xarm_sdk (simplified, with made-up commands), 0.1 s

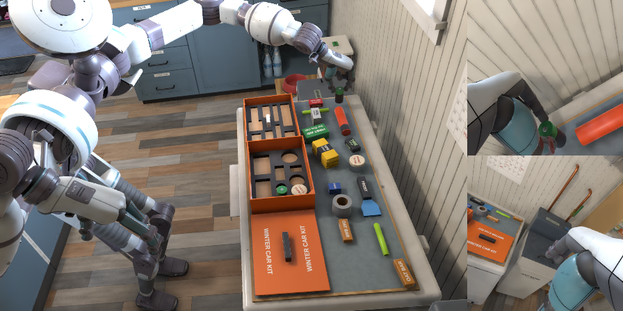R 427 -503 418, 0 -1 -100, 100 0 0, 119, tips 21 -14 152, 30 130 154, 6 130 155. L 853 439 104, 4 1 -100, -97 -23 -4, 14, tips 21 -33 153, 23 -81 154, 9 -54 86. Base. Camera 801 -865 1018, -22 69 -69, 97 19 -13
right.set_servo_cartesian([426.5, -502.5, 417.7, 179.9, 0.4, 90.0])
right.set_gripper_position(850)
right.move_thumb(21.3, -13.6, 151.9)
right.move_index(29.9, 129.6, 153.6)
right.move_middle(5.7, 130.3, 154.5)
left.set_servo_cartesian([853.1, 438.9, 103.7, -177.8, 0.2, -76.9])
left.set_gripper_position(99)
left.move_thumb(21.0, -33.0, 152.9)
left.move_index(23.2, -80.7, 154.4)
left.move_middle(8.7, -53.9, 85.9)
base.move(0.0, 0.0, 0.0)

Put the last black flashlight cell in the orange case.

right.set_servo_cartesian([426.2, -503.0, 417.6, 179.9, 0.4, 90.0])
right.move_thumb(21.2, -13.5, 151.9)
right.move_index(30.0, 129.5, 153.6)
left.set_servo_cartesian([840.1, 408.1, 134.7, -178.1, -0.4, -76.8])
left.set_gripper_position(1)
left.move_thumb(22.2, -44.1, 150.6)
left.move_index(24.7, -70.6, 151.9)
left.move_middle(8.7, -54.1, 83.1)
base.move(0.0, -0.1, 0.0)
